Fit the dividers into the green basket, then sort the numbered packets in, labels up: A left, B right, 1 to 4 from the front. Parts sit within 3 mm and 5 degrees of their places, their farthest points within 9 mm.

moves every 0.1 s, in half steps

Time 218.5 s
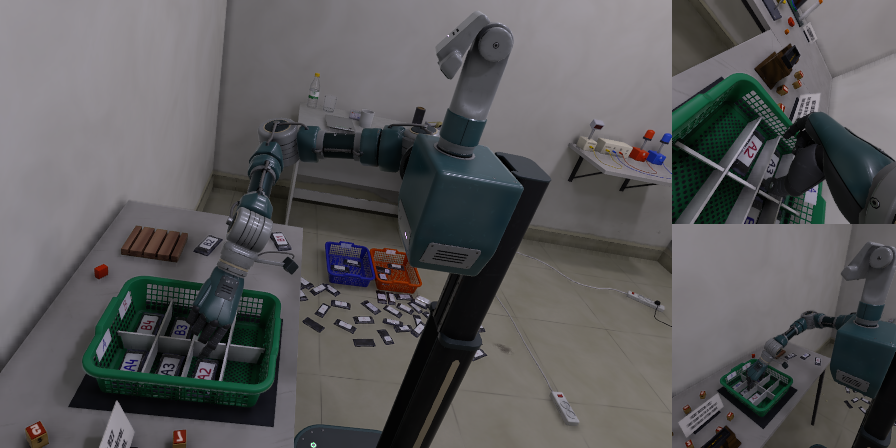C529 R471667417469595504502505400046t516505625i515588626m506544575r490540566l478539560e487603520

R491480544500504500500
R490480550500504500500
R491482544
R494488538500502500500
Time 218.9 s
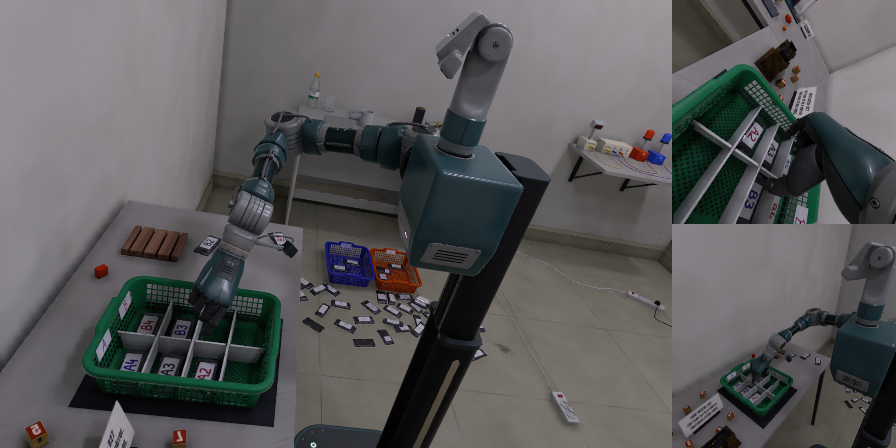C529 R469663427469595504500505400046t516505625i515588626m506544575r490540566l478539560e490600529

R491492556498504500500
R484498584498508500500
R479500605498508500500e544484590
R480500609500508500500e547478585
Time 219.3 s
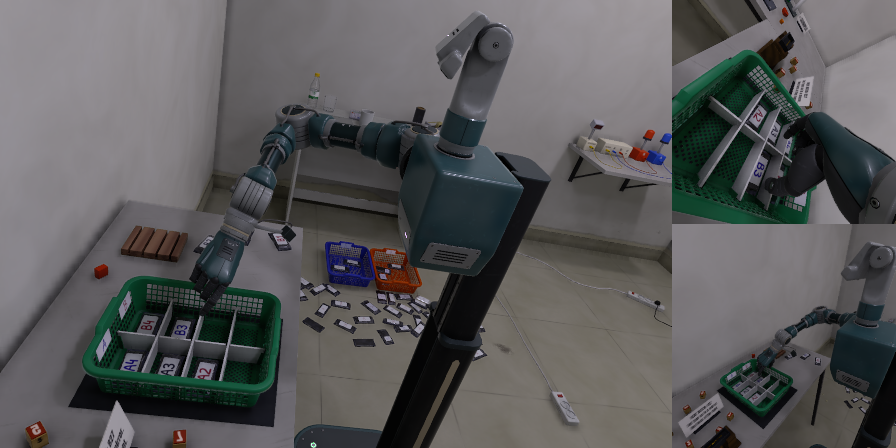C529 R466663443469595504496503400046t516505625i515588626m506544575r490540566l478539560e496598543

R478500605500508500500
R479502603500508500500
R479500603500506500500
R480498605500506500500
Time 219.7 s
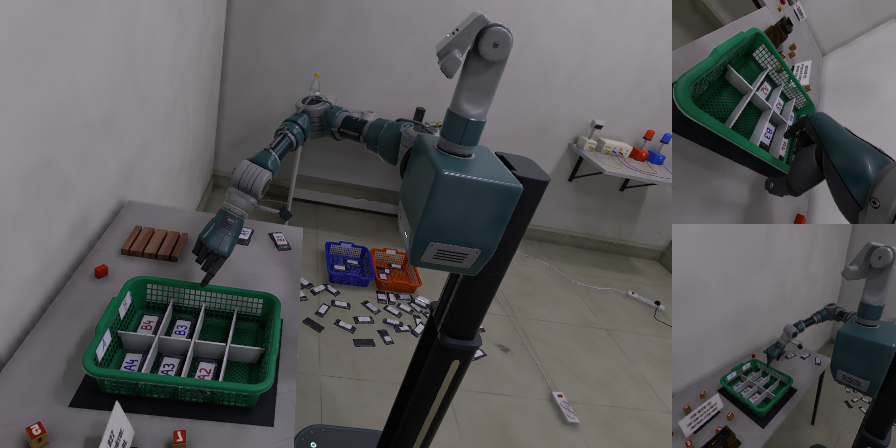C529 R461663465469595505491503400046t516505625i515588626m506544575r490540566l478539560e507595559

R478498605498508500500
R478500605498508498500
R480500605498508498500
R480500605500508500500e555488539
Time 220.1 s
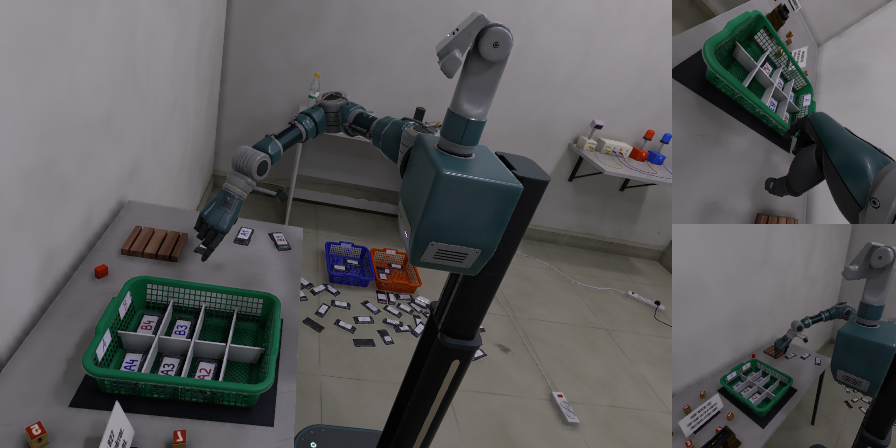C529 R456662488470595505485501401046t516505625i515588626m506544575r490540566l478539560e520593571

R479500603500508500500
R477500603500506500500
R480506605500506500500
R479510603500506500500
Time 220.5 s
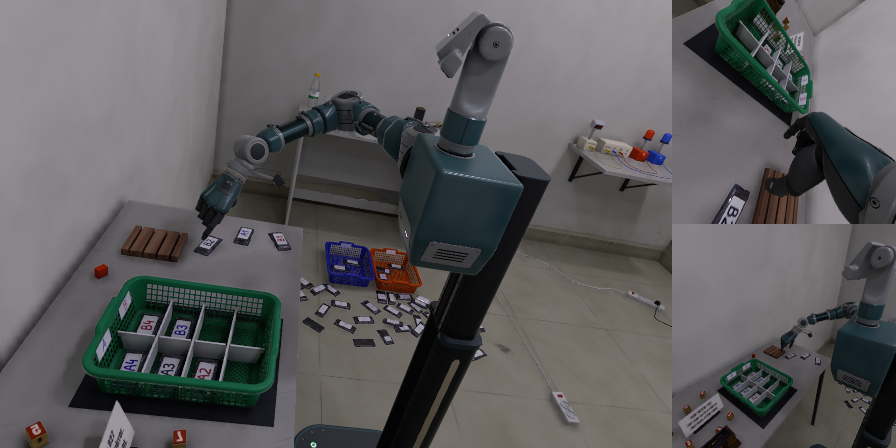C529 R452663507470595506481500402046t516505625i515588626m506544575r490540566l478539560e530592577

R482528596500506500500
R482546584500506500500
R487566567
R490574548
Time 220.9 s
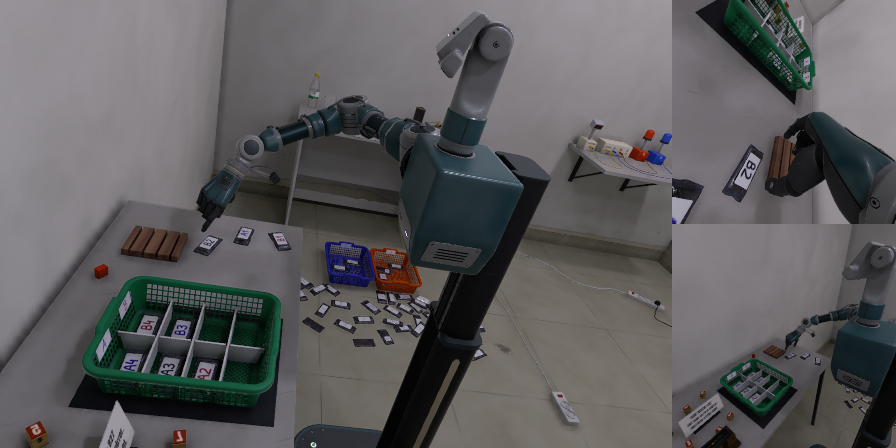C529 R448672528470595506477499403046t516505625i515588626m506544575r490540566l478539560e534595578

R495566529e488520492
R499546516
R501522508
hold
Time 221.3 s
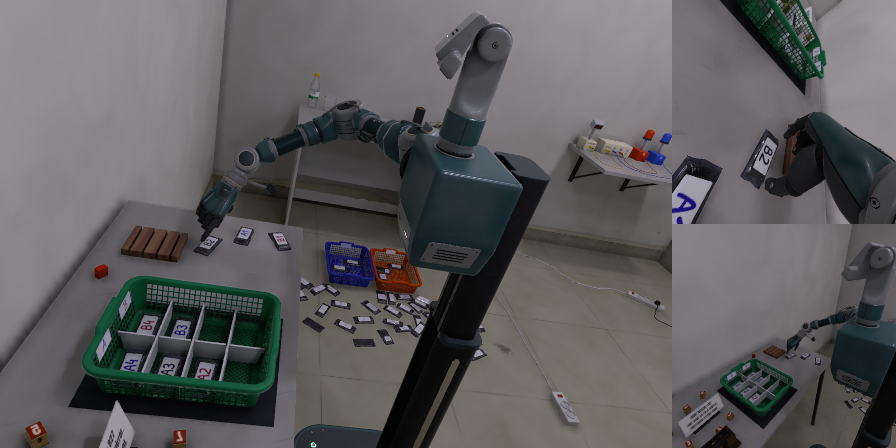C529 R446682533470595507477500403046t516505625i515588626m506544575r490540566l478539560e532598577

hold
hold
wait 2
R501498496
hold
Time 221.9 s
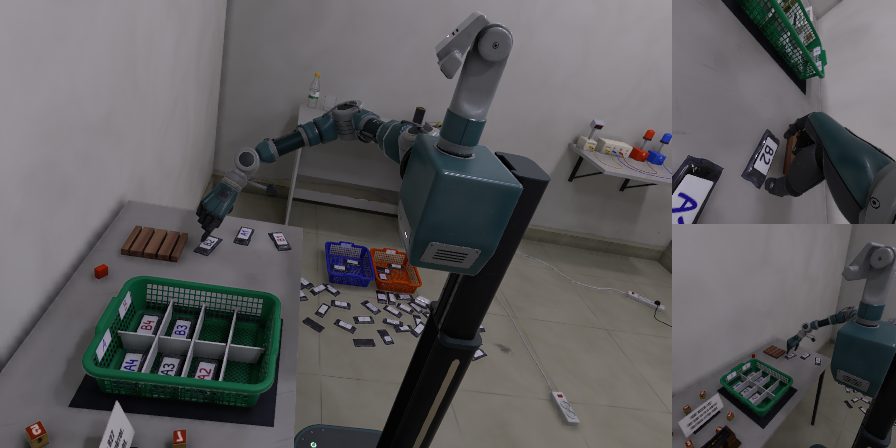C529 R446682533470595507477500403046t516505625i515588626m506544575r490540566l478539560e532598577

hold
hold
R501508496t500494500i500506500
R501518496498502500500t500488500i500512500
R503524495t499484498i500514498
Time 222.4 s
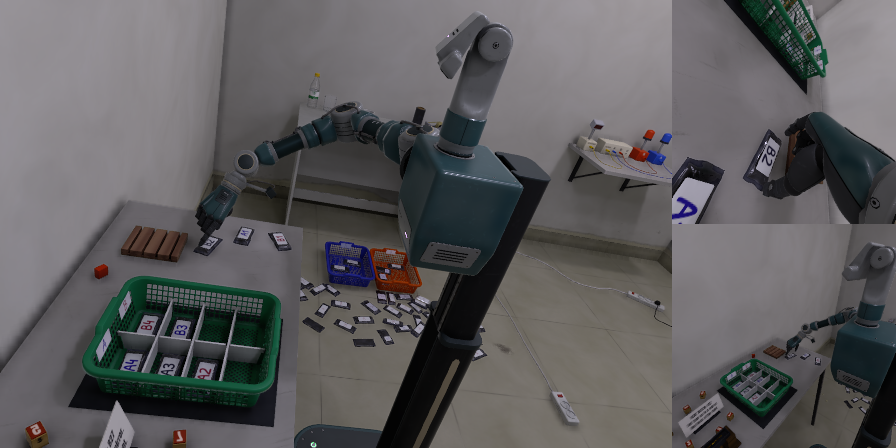C529 R446684532470595507476499403055t515499625i515595626m506544575r490540566l478539560e532599577

R504522497i500510498
R501522496t500494499
R501522496
R501520496
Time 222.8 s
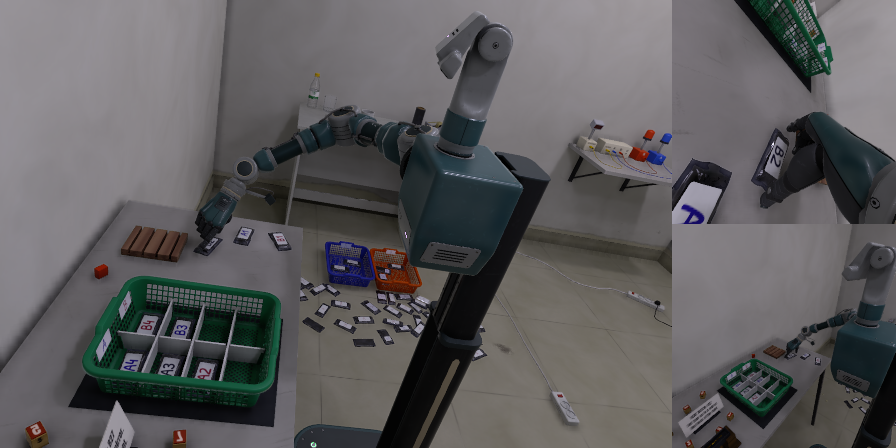C529 R446690532470595506476499403072t515487623i515605624m506544575r490540566l478539560e531602576

R502516498
R504510499
hold
R502498498
hold
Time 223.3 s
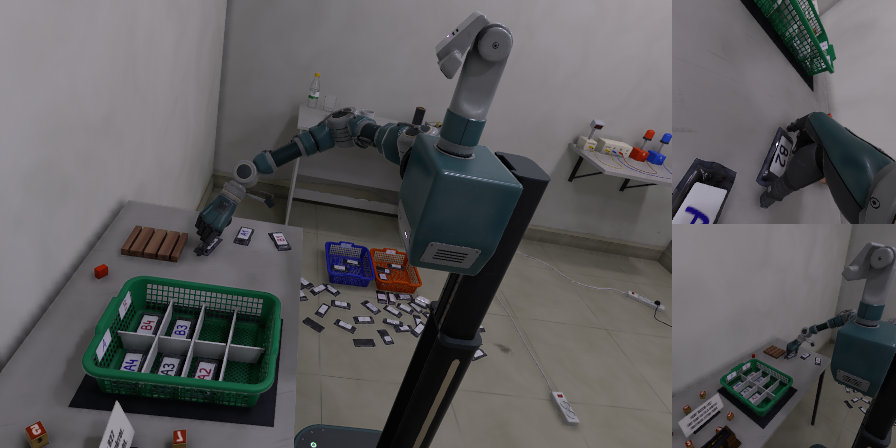C529 R446692532470595506476499403072t515488623i515605624m506544575r490540566l478539560e530603575

Rt500506502i500497501
Rt500511502i500492502
Rt500514501i500489501
Rt500510500i500488501
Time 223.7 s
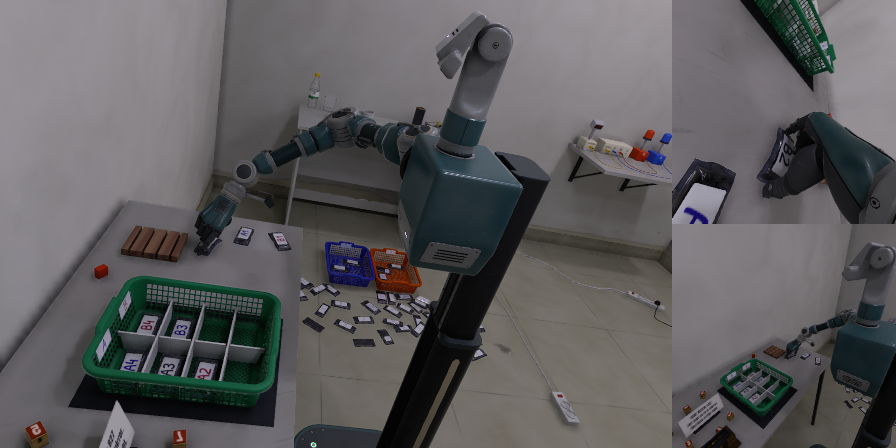C529 R446692532470595506476499403055t515499625i515596625m506544575r490540566l478539560e530603575

Rt500500501i500497501m500500499
Rt500500502i500498502m500500497r500500498l501500498
Rt500502501i500498501r500500497
Rt500508500i500492500m500500497l501500497
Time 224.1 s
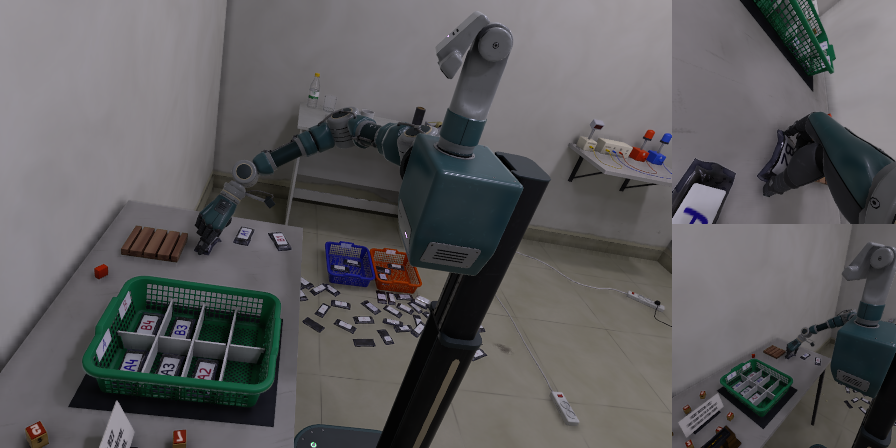C529 R446692532470595506476499403053t515500626i515593627m506544572r490540564l479539558e530603575

Rt500506500m500500497r500500497
Rt500505500i500495500m500500497r500500497l500500498
R502498498t501506500i501495500m500500497l500501498
R502496498t501508500i501494500m500500497r500501498l500501498
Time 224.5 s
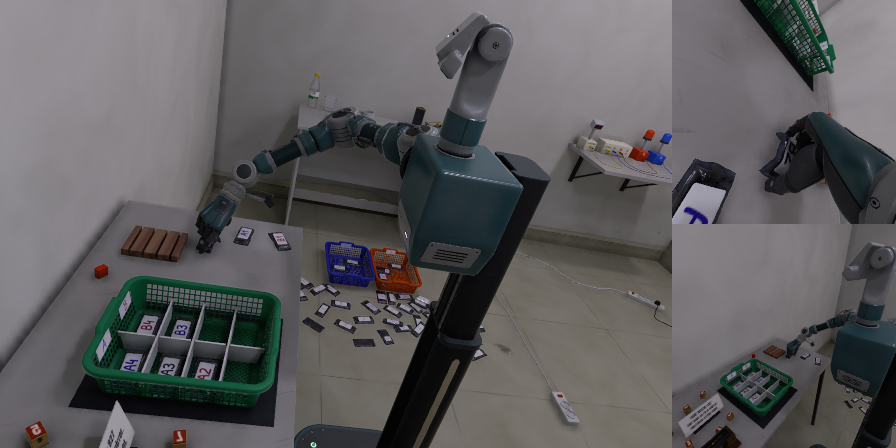C529 R446691532470595506476499403045t515505626i515587627m506544568r490540561l479540555e530603575

Rt501508500i501493500r500501498
R502496498t500509499i500492499m500501498r500501498l500501498
R502494498t500510499i500490499m500501498r500501498
Rt501513498i501488498m500501498r500501498l500501498
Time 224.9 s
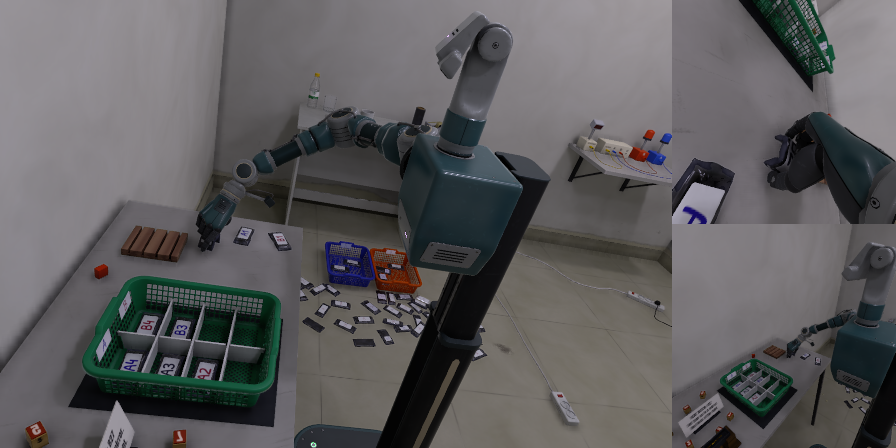C529 R446691532470595506476499403031t515515625i516577626m507545565r490542558l478541553e530603575

Rt501517497i501483497m500500498r499501498
R504496497t500513497
Rt500507499i500493499m500500499r500501498l500501499
Rt499499500i499500500r500501499
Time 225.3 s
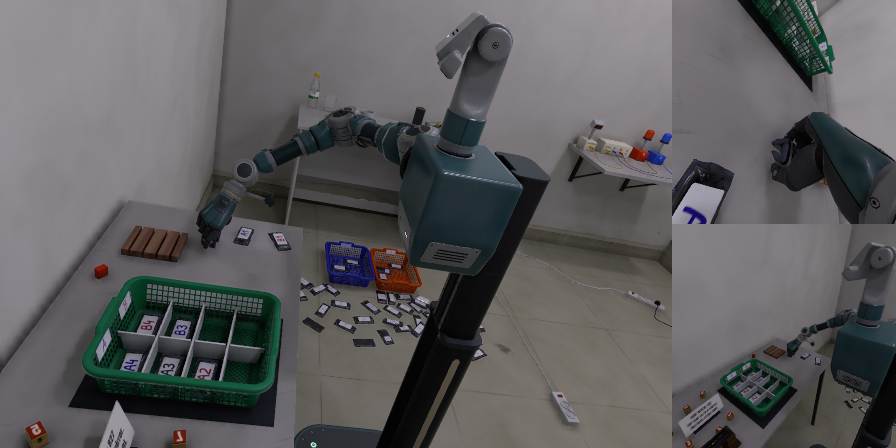C529 R446691532470595506476499403015t516526623i516568625m507545563r490543556l478542551e531603575

Rt499498501i499501500m500499502r500500501l501499501
Rm500499503r500499503l501499502
Rt500499500i500500501m500499504r500499503l501499503
Rm500500504r500499503l500499503
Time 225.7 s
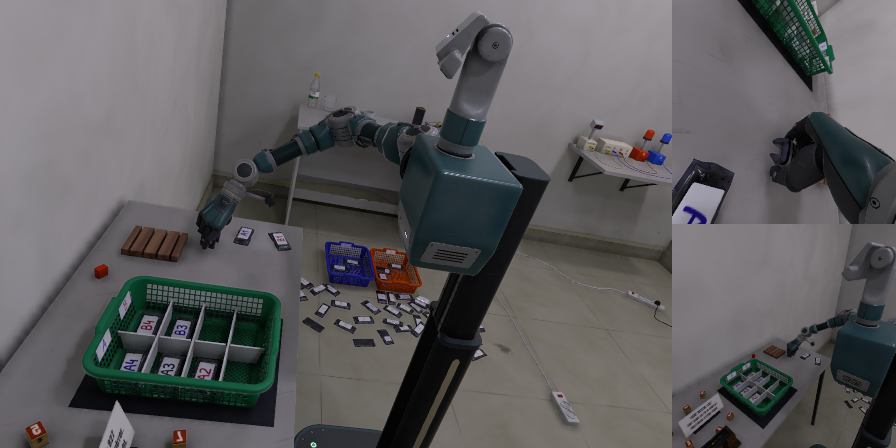C529 R446691532470595506476499403021t515522624i515571626m507544566r490542559l479541554e531603575

R502498498t500499500i500499500m500500504r500499503l500499503
Ri500499499m500500504r500499503
Rl501499502
R502494498m500500504r500500502
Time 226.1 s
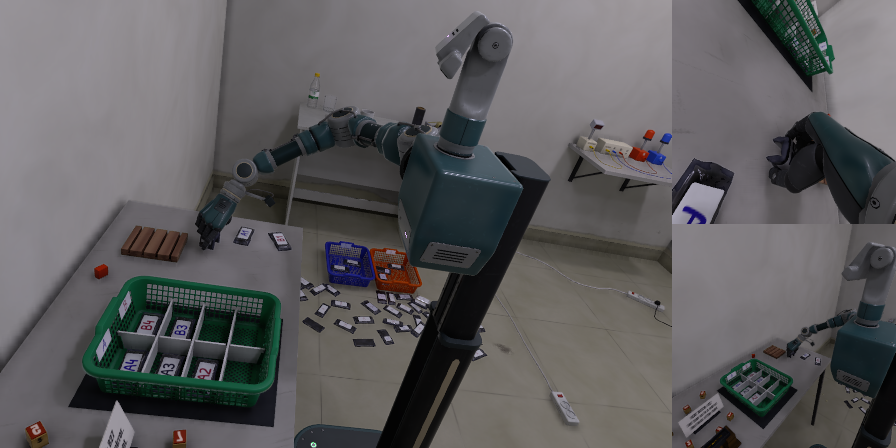C529 R446691532470595506476499403024t516519624i515574625m507544568r490541563l479539557e530603575

R502480498t499501500l500500501
R502460500i500497500l500500501
R502438500m500500504r500500501
R503418495e515462514
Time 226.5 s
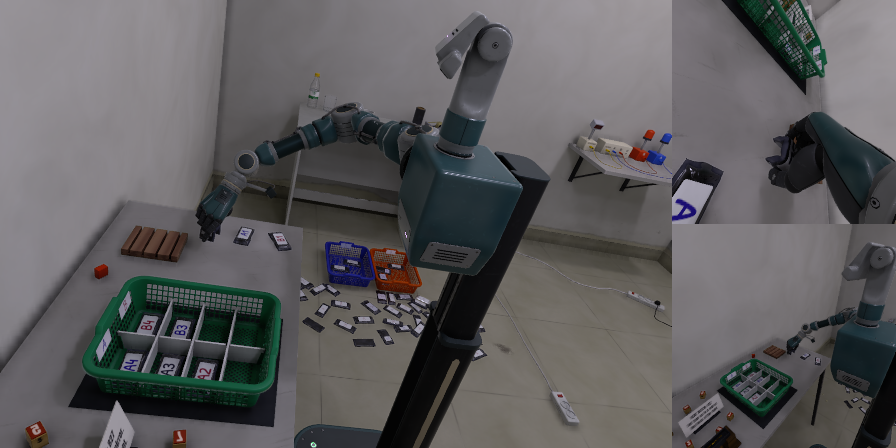C529 R446681532470595506476499403026t516518625i515575626m507543570r490541564l479539558e532600577

R504402489
R508398474l500500501
R515416447500496500500
R523440419500492500500
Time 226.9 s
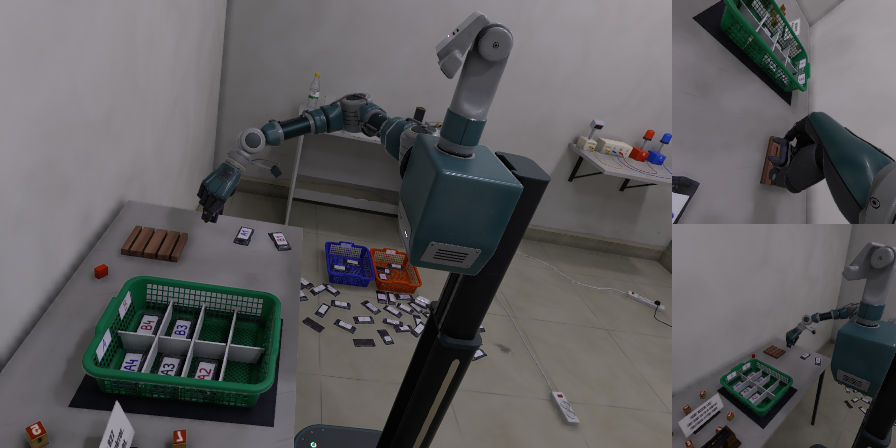C529 R448663525470595506477499403025t515518624i515574626m507543572r490541564l478539559e536592579

R529468398500490500500
R530486391498490500500e471496487
R534496389498490500500e462494482
R532498389498490500500
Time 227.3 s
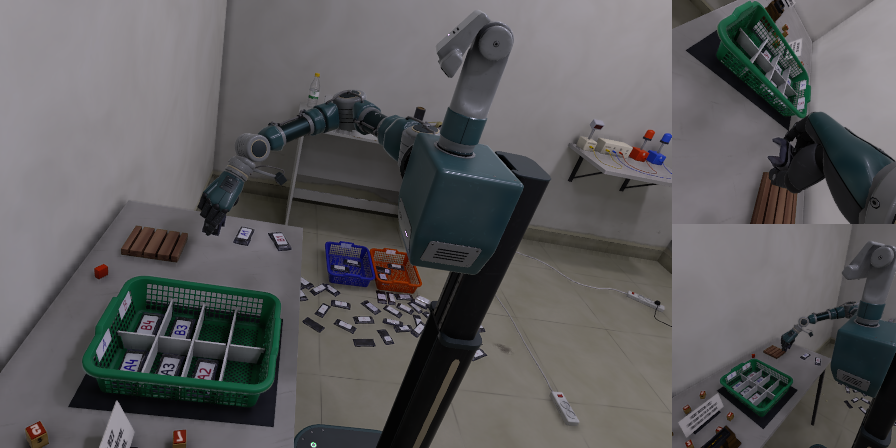C529 R454661503469595503484498401025t515518624i515574626m507543572r490541564l478539559e530591577

R534498389498490500500
R532498389498490500500
R534498389498490500500
R534500389498490500500e442504457
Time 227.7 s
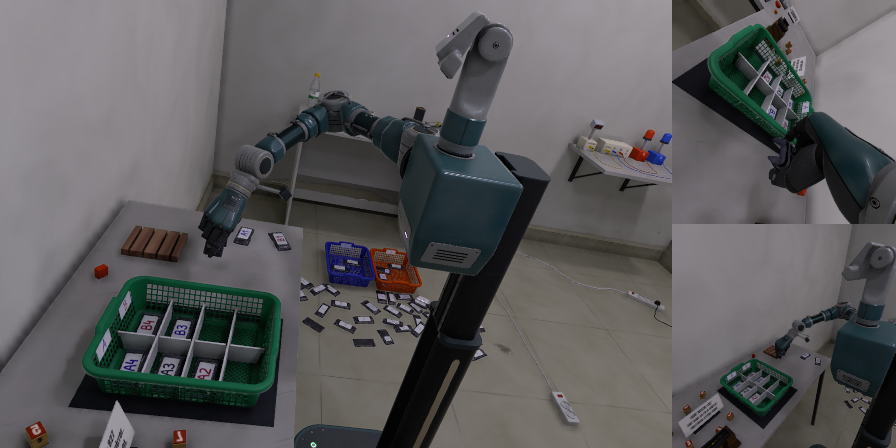C529 R460661480469595500491497400025t515518624i515574626m507543572r490541564l478539559e520592571

R534498391498490500500e441502453
R532498391498490500500
R532498389498490500500
R532502391498490500500
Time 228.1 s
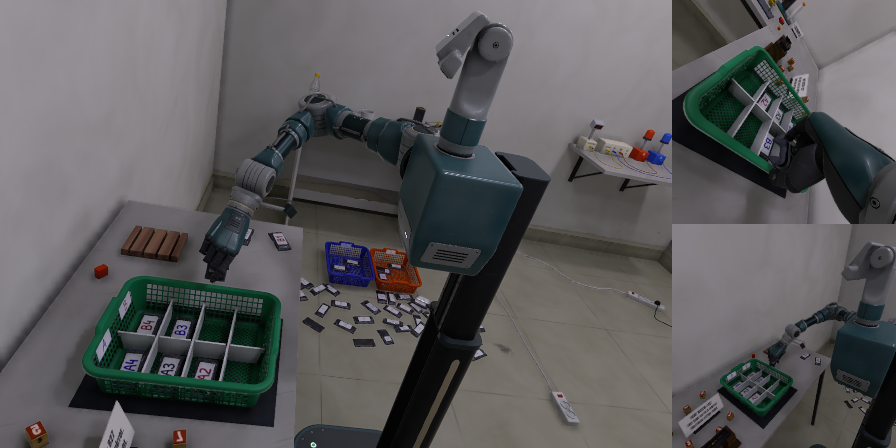C529 R466661458470595497499496400025t515518624i515574626m507543572r490541564l478539559e507594559

R530522403498492500500
R525544421498494502500
R516566451e478544455
R510576476500498500500e491540473
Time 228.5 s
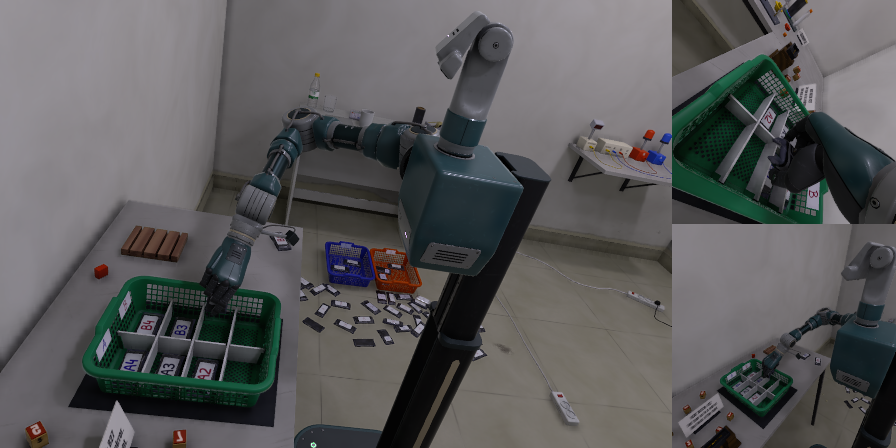C529 R470671444469595495502496400025t515518624i515574626m507543572r490541564l478539559e499602548

R505574493500498500500e502540486
R504566497
R502552498
R502542498
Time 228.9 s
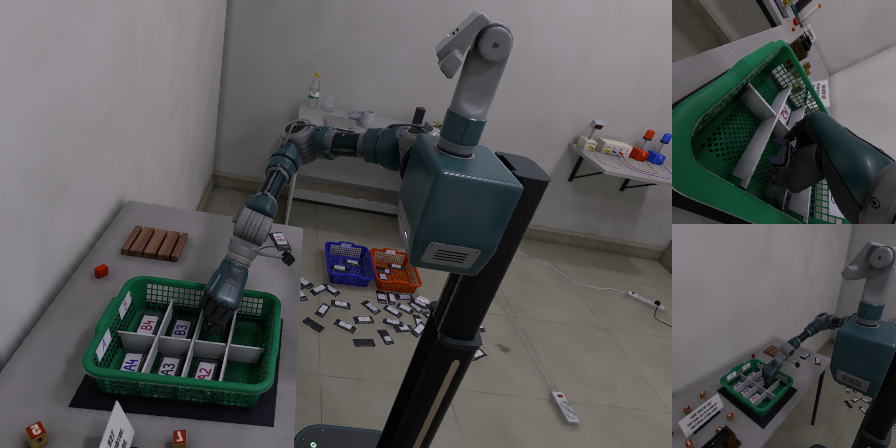C529 R470684444469595495503496400025t515518624i515574626m507543572r490541564l478539559e500610545

R502534498
R504530497
R504518497
hold
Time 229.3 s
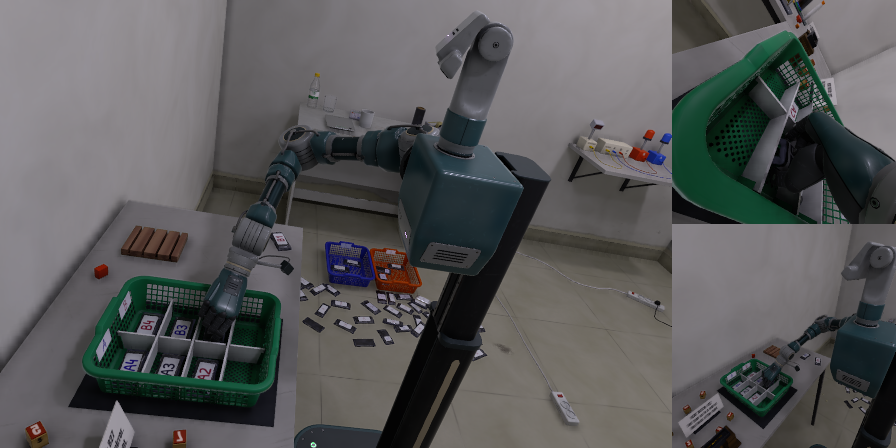C529 R470689443469595495503496400025t515518624i515574626m507543572r490541564l478539559e500613544

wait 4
R500500500
hold
R502500500
hold
hold
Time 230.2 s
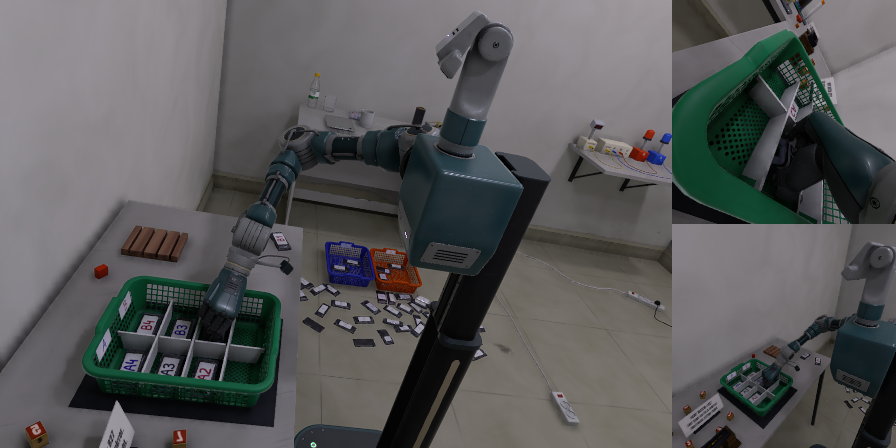C529 R470689444469595495503496400025t515518624i515574626m507543572r490541564l478539559e501613544

R502500500
R502500502
hold
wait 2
Rt500501500i500499500
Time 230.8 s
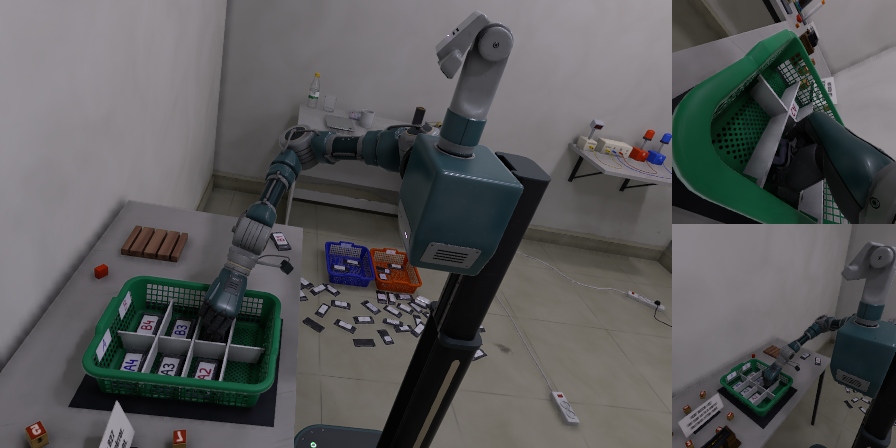C529 R470689444469595495503496400025t515518624i515574626m507543572r490541564l478539559e501613544

Rt500499500i500501500m500500501
Rm500501500
Rt500499500i500501500m500500499
Rt500499500i500502500m500500499
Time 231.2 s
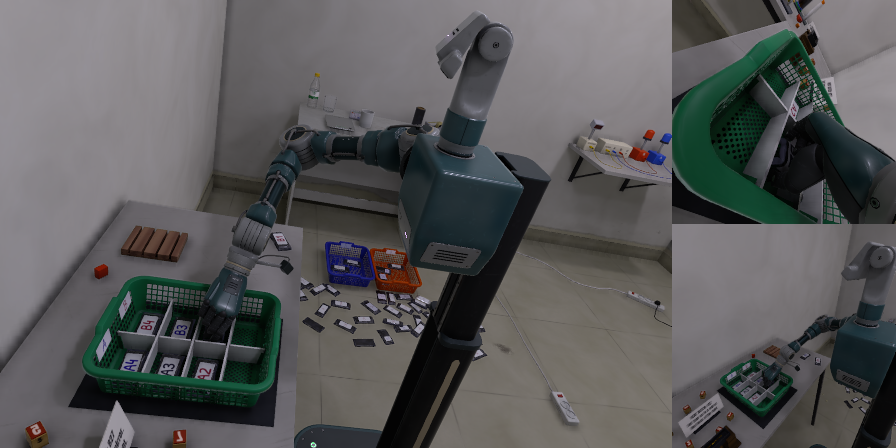C529 R470689444469595495503496400029t515516625i515576626m507544572r490541564l478539559e501613544

Rt500498500i500502500m500499500
Rt500492500i500509499m500500502r500500501
Rt500486500i501514499
Rt500481499i501519498m500500502l500500501
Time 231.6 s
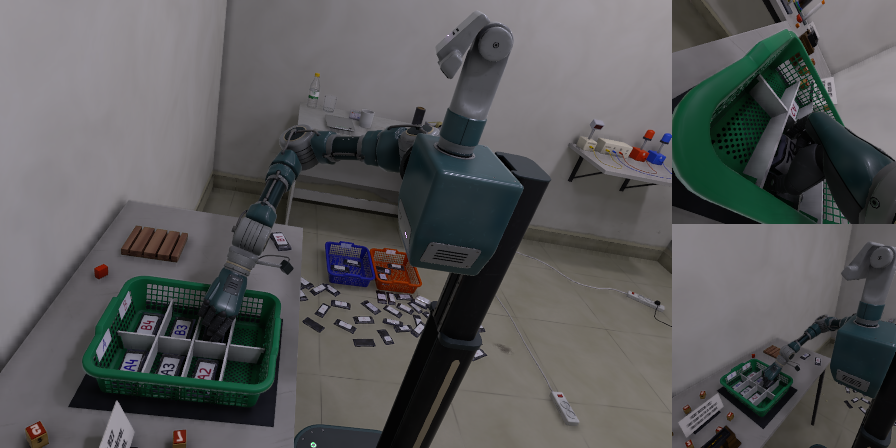C529 R470689444469595495503496400043t515507625i515587625m507544573r490541565l478539559e501613544

Rt500484498i501514498
Rt500490498i500508499r500499501
Rl501500500
Ri500504499
